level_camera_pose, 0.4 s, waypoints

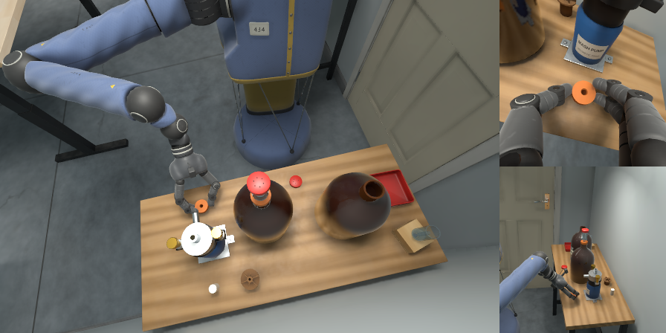R -223 717 175, 15 71 -68, -90 -18 -39, 35, tips 0 -29 176, 15 26 177, -15 30 178. Base. Camera 753, -8 92 39, 100 9 0
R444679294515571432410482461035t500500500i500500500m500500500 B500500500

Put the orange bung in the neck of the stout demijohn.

R444675294515571432410482461017t500508498i500495500m500491498
